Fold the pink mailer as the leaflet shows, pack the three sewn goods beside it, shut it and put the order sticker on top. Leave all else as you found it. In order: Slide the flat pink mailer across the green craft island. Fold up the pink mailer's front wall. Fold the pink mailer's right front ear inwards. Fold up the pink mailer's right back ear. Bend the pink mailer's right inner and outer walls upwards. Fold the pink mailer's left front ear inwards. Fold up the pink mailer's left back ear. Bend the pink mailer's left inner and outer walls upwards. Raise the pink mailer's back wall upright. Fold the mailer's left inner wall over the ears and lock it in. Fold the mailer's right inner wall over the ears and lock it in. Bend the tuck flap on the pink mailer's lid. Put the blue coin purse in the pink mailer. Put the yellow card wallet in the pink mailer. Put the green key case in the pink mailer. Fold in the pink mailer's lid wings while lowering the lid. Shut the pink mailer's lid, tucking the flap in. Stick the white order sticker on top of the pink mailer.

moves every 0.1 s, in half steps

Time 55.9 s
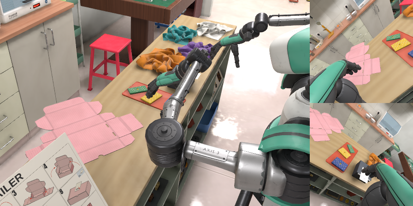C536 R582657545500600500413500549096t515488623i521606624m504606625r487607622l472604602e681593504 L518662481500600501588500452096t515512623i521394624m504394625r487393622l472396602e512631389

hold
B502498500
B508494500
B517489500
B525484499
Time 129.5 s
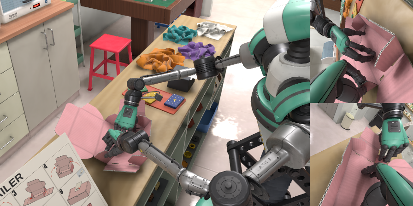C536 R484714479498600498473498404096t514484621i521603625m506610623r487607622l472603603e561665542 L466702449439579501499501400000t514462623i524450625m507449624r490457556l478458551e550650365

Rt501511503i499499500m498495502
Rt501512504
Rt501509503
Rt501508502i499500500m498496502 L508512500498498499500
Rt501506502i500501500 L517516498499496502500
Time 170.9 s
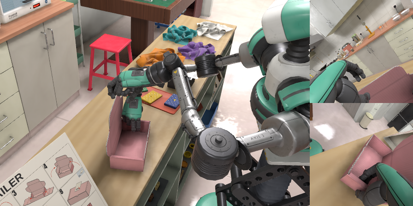C536 R490710494501599514494514401004t515537623i523556624m507556623r490543556l479542551e563665546 L476650464463593503593537491035t515478624i524428626m506428625r490460566l479461560e539626376

L451512522e488500530
L469520508
L483514502
hold
hold
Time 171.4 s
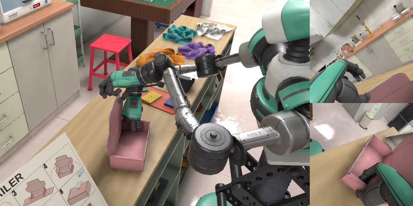C536 R490710494500599514494514401004t515537623i523556624m507556623r490543556l478542551e563664546 L471652466463593503592537491035t515478624i524428626m506428625r490460566l479461560e537627381

L501500498
L501504498t500497500i500505499m500502500
L501518498t500495500m500504500
L501536498m500504500
L502544499500498500500i499501500m500501500
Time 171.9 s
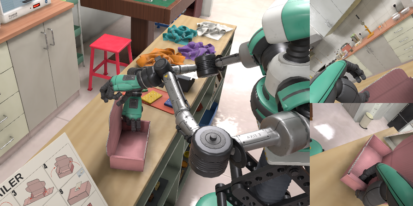C536 R490710494500599514493514401004t515537623i523556624m507556623r490543556l478542551e563664546 L471657466463593503592537491027t515474624i524433625m506432625r490460566l479461560e537629380

L502542499t501488497i499506499m500505498r500500498l500499498
L502528499t500498499i499500500m500501500r500500499l500499500
Lt500490497i499504499m500505499r500500498l500500499
Lt499505502i500498501m500499502r500500501l500500501
Lt500499500i500501500m500501500r500499500
Lt499504502i501499501m500500501r500500501l500500501
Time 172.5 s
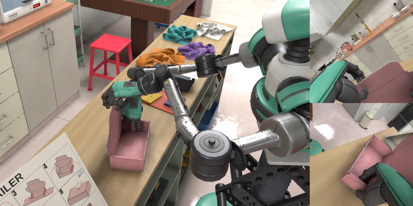C536 R490710494500599514494514401004t515537623i523556624m507556623r490543556l478542551e563664546 L472662466463593503592537492018t515468623i523435625m506435625r490460565l479461559e537632380

Lt500498500i501503500m500505500
Lt500498501
Lt500496500i500504500m500505500
Lt500497500i500504500m500505500
Lt500496500i500504500m500505500
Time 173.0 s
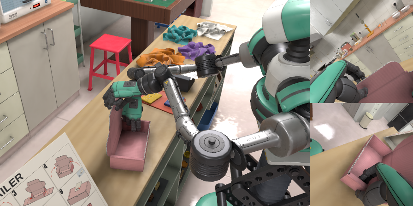C536 R490710494500599514494514401004t515537623i523556624m507556623r490543556l478542551e563664546 L472662466463593503592537492009t515465624i524440625m506442625r490460566l478461560e537632380

Li500504500m500505500
Lt500496500i500504500m500505500
Lt500496500i500505500m500505500
Ri498491496m498487493 Lt500501500i500505500m500501500
Li500505500m500500499
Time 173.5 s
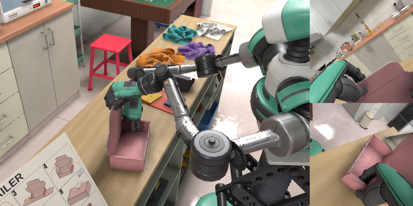C536 R490710494501599514494514401004t515537623i523556624m505556623r490543556l478542551e563664546 L472662466463593503592537492002t515463625i524446626m506446626r490460566l478461560e537631380

Lt501489496i499504498m500506497r500500499l501500499
Rm501488494 Lt502474490i497508496m499512494r500500497l501500497
Lt504464482i496513493m498517491
Li496514493m498517490r500500497l500500497
L498498499501500502500t504468483i497515492m498518489r500500497l500500498
